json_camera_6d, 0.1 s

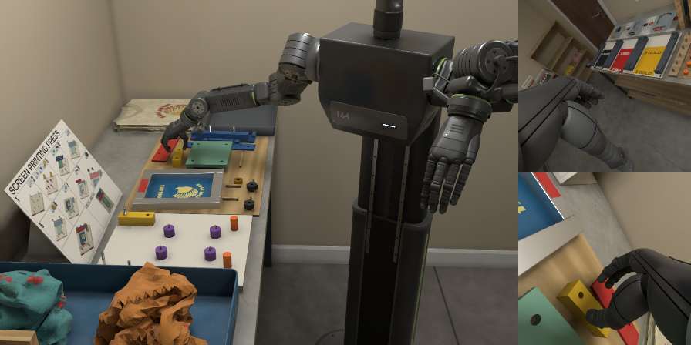R -282 -84 1996, 0 72 69, -100 4 -5, 38, tips 12 14 104, 20 64 105, 5 65 105, -9 34 56, -18 33 50. L 281 27 912, 2 87 48, 55 -41 72, 81, tips 13 10 103, 18 -89 104, 3 -90 105, -11 -90 102, -24 -88 86. Base. Camera 962, -2 -88 -48
{"right": {"position": [-0.282, -0.084, 1.996], "rotation": [0.068, 0.693, -0.718, -0.998, 0.044, -0.052], "gripper": 0.038, "thumb": [0.012, 0.014, 0.104], "index": [0.020, 0.064, 0.105], "middle": [0.005, 0.065, 0.105], "ring": [-0.009, 0.034, 0.056], "little": [-0.018, 0.033, 0.050]}, "left": {"position": [0.281, 0.027, 0.912], "rotation": [-0.833, -0.253, 0.493, 0.554, -0.413, 0.723], "gripper": 0.081, "thumb": [0.013, 0.010, 0.103], "index": [0.018, -0.089, 0.104], "middle": [0.003, -0.090, 0.105], "ring": [-0.011, -0.090, 0.102], "little": [-0.024, -0.088, 0.086]}, "base": [0.000, 0.000, 0.000]}

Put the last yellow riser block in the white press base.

{"right": {"position": [-0.279, -0.082, 2.026], "rotation": [0.009, 0.692, -0.722, -1.000, 0.018, 0.006], "gripper": 0.038, "thumb": [0.012, 0.014, 0.104], "index": [0.020, 0.064, 0.105], "middle": [0.005, 0.065, 0.105], "ring": [-0.009, 0.034, 0.056], "little": [-0.017, 0.033, 0.050]}, "left": {"position": [0.281, 0.027, 0.912], "rotation": [-0.833, -0.253, 0.493, 0.553, -0.415, 0.722], "gripper": 0.081, "thumb": [0.013, 0.010, 0.103], "index": [0.018, -0.089, 0.104], "middle": [0.003, -0.090, 0.105], "ring": [-0.011, -0.090, 0.102], "little": [-0.024, -0.088, 0.086]}, "base": [0.000, 0.000, 0.000]}
